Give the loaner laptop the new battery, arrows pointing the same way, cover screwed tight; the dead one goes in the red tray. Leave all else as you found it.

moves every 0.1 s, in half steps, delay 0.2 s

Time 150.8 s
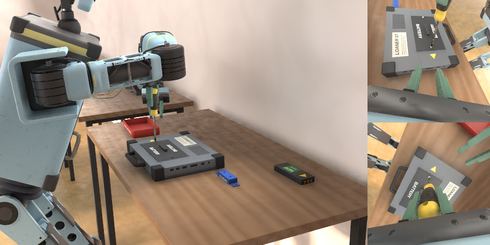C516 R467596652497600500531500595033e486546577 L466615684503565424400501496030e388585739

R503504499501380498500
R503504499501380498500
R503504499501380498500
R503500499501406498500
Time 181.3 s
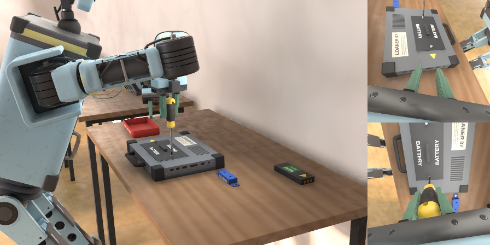C516 R484595612498600502579501561033e494536535 L466615684503565424400501496030e388585739

R501504498503382499500
R503504499501380498500e502512505
R503504499501380498500
R503504499503380499500
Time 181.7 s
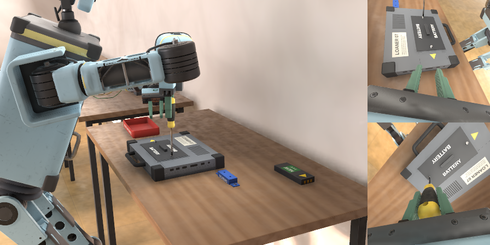C516 R484595612497600499492501600033e495540536 L466615684503565424400501496030e388585739

R503504499503382499500e501510503
R503504499503384499500
R502498501501420498500
R502490501501470498500
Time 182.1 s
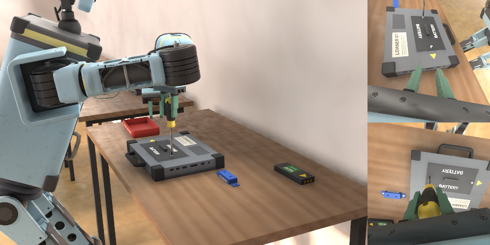C516 R484595611499600497418501557033e495542537 L466615684503565424400501496030e388585739

R500488500500532500500
R498494499500586500500e498488499
R497500501497612501500
R499500502497616501500
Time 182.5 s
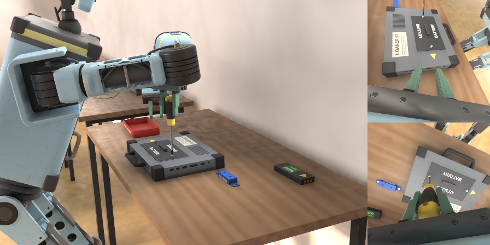C516 R484594611499600497422501563033e495542537 L466615684503565424400501496030e388585739

R501498503500618500500e497484497
R499498502500618500500
R499500502500618500500
R499500502500618500500e496482492
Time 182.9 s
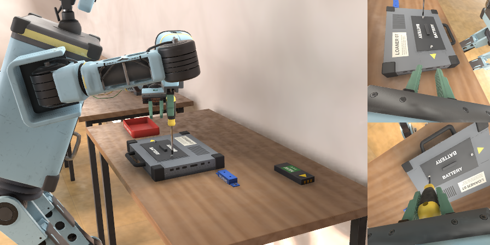C516 R484594612497600499498501600033e494539536 L466615684503565424400501496030e388585739

R501500503499618502500
R502500501499618502500
R502500501497618501500
R500498500498618499500e494474498
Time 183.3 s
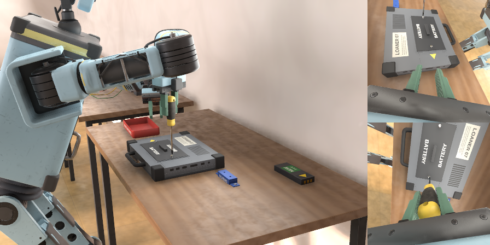C516 R484594612498600502576501565033e494536535 L466615684503565424400501496030e388585739

R500500500498616499500
R502500501500618500500
R502502501499618502500e496476505
R503500499497618501500
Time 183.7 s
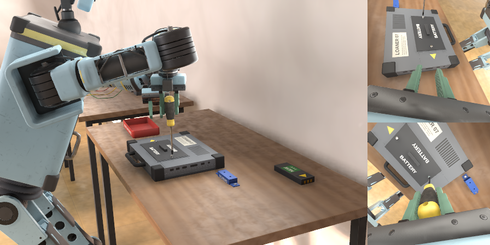C516 R484594612501600503598500482033e493531535 L466615684503565424400501496030e388585739

R501498498498618499500
R500498500498616499500
R501500498500618500500
R501500498500618500500e490472509
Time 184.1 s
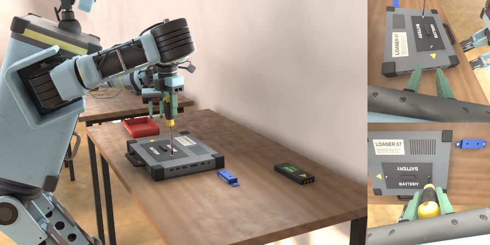C516 R485594612504600502549500413033e491526536 L466615684503565424400501496030e388585739

R499500497497618501500
R501500498497614501500
R500506500500578500500
R500512500500532500500
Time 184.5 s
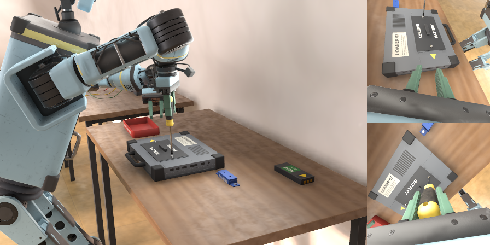C516 R485594612504600498463500407033e490521538 L466615684503565424400501496030e388585739

R498512499
hold
hold
hold
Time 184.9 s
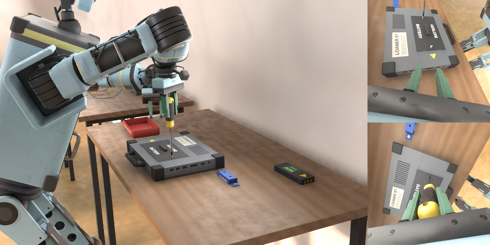C516 R485595612504600498442501419033e489520539 L466615684503565424400501496030e388585739

R500506500500452500500
R502506501500404500500e507518492
R502504501502384501500
R500504500502384501500
R500504500503382499500
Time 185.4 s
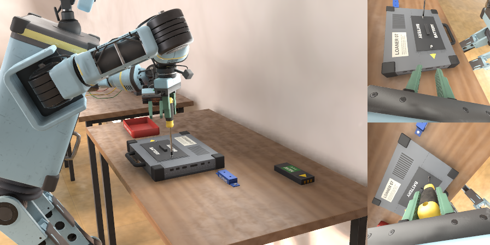C516 R485595612504600499482500402033e490523538 L466616684503565424400501496030e388585739

R500504500503382499500e507522488
R499504502501382498500
R499504502501382498500
R500504500500384500500
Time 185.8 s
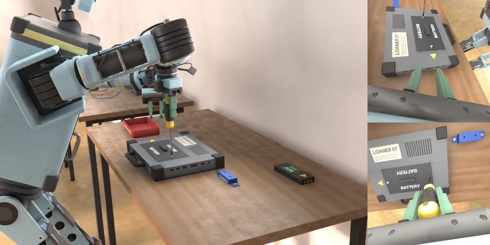C516 R485595612503600502555500416033e492527536 L466615684503565424400501496030e388585739

R501504498502384501500e505520493
R501504498503384499500
R500504500503382499500
R500504500501382498500
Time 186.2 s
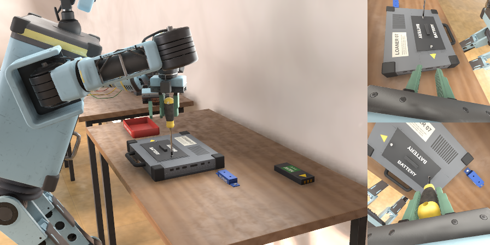C516 R484595612500600503600500498033e493532535 L466615684503565424400501496030e388585739

R500504500501384498500e504516501
R501504498503384499500
R501504498503382499500
R501504498503382499500e502514505
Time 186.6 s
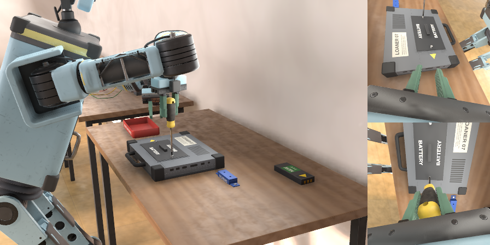C516 R484595612498600501574501567033e494536535 L466615684503565424400501496030e388585739

R503504499501384498500
R503504499501382498500
R503504499503390499500
R503504499502430501500
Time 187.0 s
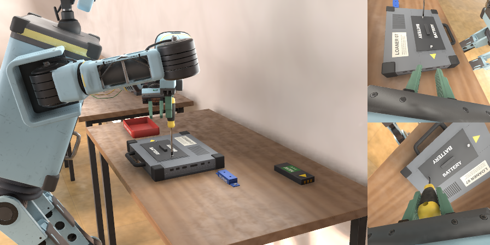C516 R484595612497600498487501599033e494539536 L466615684503565424400501496030e388585739

hold
hold
R500504500501498498500
hold
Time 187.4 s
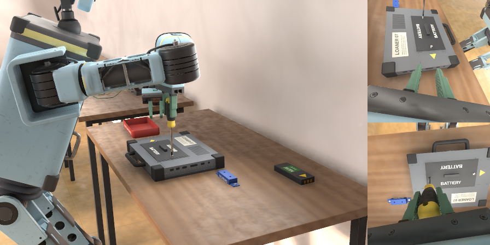C516 R484595612497600497449501586033e495541537 L466615684503565424400501496030e388585739

hold
R503484499500502500500 L503502482506494502492
R506468496502508501500 L506508462511486504500
R513470488508528501500e496480466 L510516438515482510500
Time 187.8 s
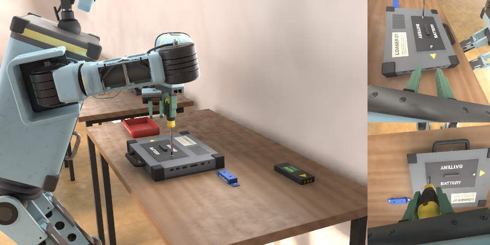C516 R484595611498600497448501586033e495541537 L466615684503565424400501496030e388585739

R522484481513548500500 L516524418520478514500
R529492473515558501500 L511530408529470513500
R535496468516564502500 L501532411533464510500
R536498466516566502500 L494524425530464505500
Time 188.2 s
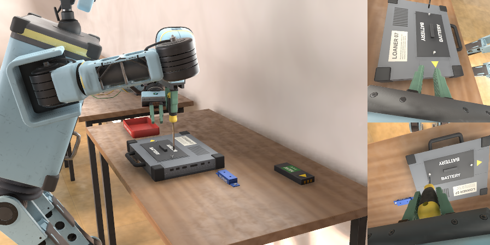C516 R487590609498600503467496594033e494538531 L468619671508574433402495483022e393589737

R537498465516566502500 L489518443527470502500
R537496463516566502500 L492516465518478498500
R541494460516566502500e478502434 L496518482510488497500
R542492456515566501500e474496437 L498514493504496500500
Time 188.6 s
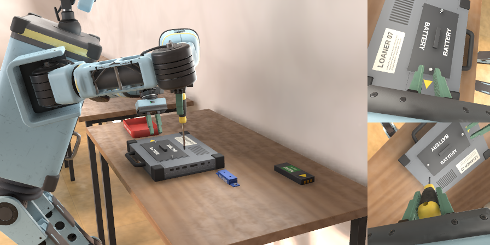C516 R495590601503598518521482596033e490540512 L467625654519588456410498457022e404598730

R546488451514566503500 L498506499502498501500
R549484448514564503500
R553482443514566503500 L500500500
R554478441514566503500
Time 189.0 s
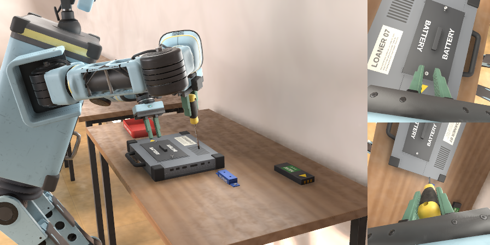C516 R504588592511596525559473576033e486540502 L467627652521589460412500453022e404599729

R557474438513566505500
R558472436512566509500e475494465
R558472436509566510500e478488473
R557474438509566510500e484492481
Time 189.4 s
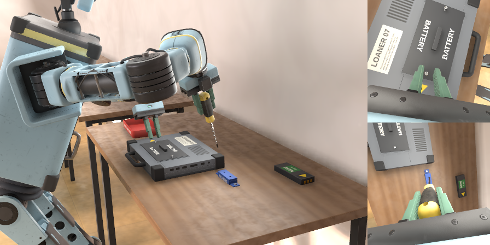C516 R515583579522594528589469535033e480541491 L467627652521589460412500453022e404599729

R553474443510564508500e488494487
R547482449508558507500e491494490
R539486459506550507500e495490496
R526490471505536504500e495492496
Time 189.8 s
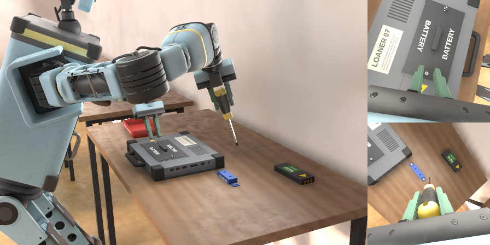C516 R529577564528593522595476480033e475539486 L467627652521589460412500453022e404599729

R515496482504524501500e497500497
R507496492501512498500
hold
R500500500500500500500
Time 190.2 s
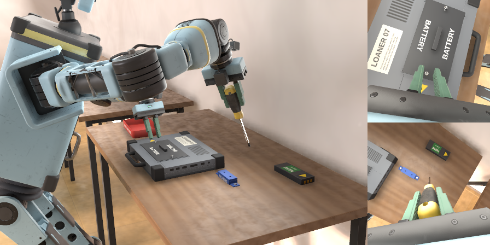C516 R534575559531593518588479458033e475538486 L467627652521589460412500453022e404599729

hold
hold
L500504500
L502510501
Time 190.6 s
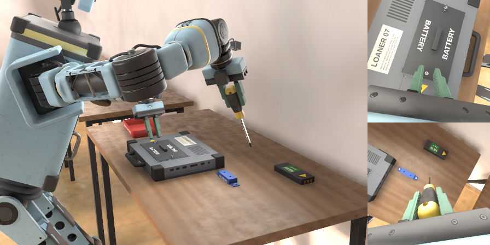C516 R534575558531593518587479456033e475538486 L467627652521589460412500453022e404599729

L502512501
L502512501
L502510501
L500510500
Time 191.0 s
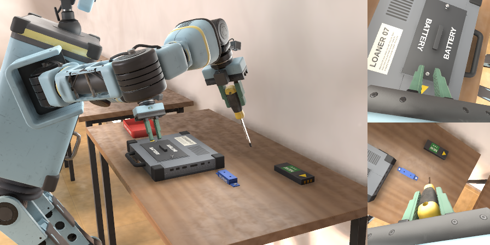C516 R534575558531593518587479456033e475538486 L467629653521589460412500453022e404599729

L500508500
L500506500
L500506500
L500500500
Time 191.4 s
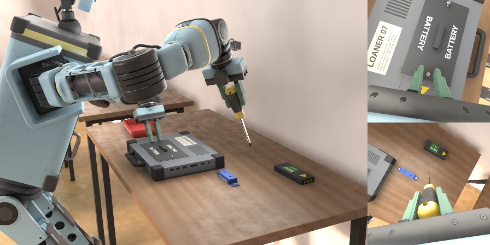C516 R534575558531593518587479456033e475538485 L467631653521589460412500453022e403600728

hold
hold
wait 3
L500500500500500500478
hold
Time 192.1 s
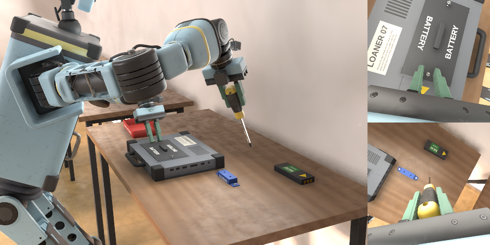C516 R534575558531593518587479456033e475538485 L467631653521589460412500453022e403600728

hold
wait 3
L500498500
L500496500
L500494500
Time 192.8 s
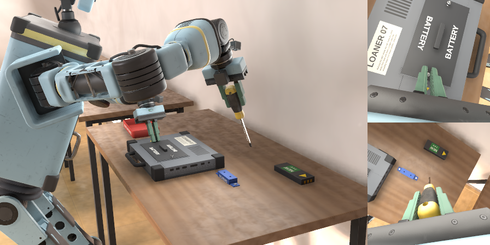C516 R534575558531593518587479456033e475538486 L467631653521589460412500453008e403600728

L500492500
L500490500
L500488500
L500492500
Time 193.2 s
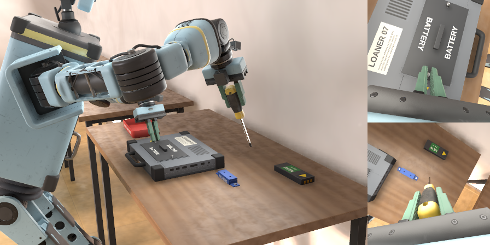C516 R534575558531593518587479456033e475538486 L467630653521589460412500453008e403600728

hold
hold
L511486489494500511500
L526474471489500524500
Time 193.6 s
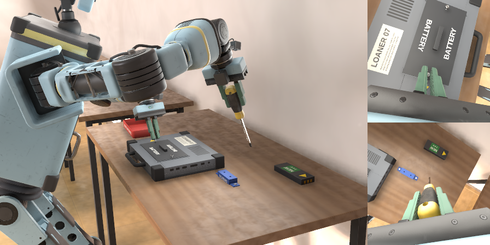C516 R534575558531593518587479456033e475538486 L467628653521589460412500453008e404599729

L548470445486496537500
L563474423486492548500
L570478409491486546500
L570482404499482536500
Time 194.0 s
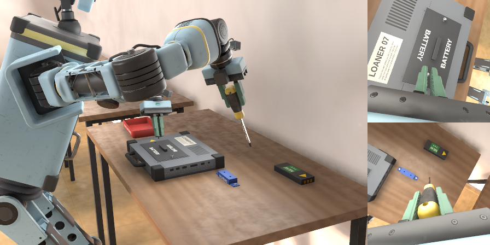C516 R534575558531593518587479456033e475538486 L475623644503588452415477452008e424603717

L569486402509478522500
L571492401518474509500
L576504400524470494500
L581516404527468480500
